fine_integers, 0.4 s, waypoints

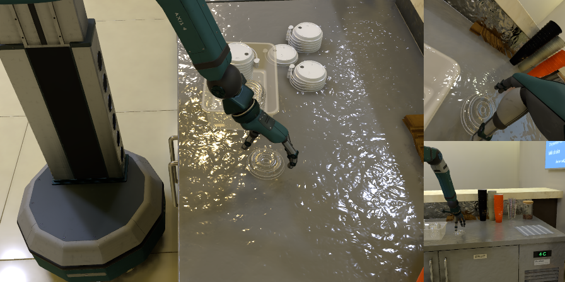R 328 593 48, 0 -1 -100, 43 90 -1, 96, tips 15 -12 123, 21 106 124, 4 106 125. Camera 1030 424 925, -65 3 -76, 5 100 0
32778,59322,4757,-6950,-30628,113,9600,1503,-1203,12307,2121,10569,12423,404,10638,12531

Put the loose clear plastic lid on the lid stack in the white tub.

32481,59439,1819,-6958,-30634,64,9600,1500,-1198,12309,2123,10560,12426,403,10630,12534
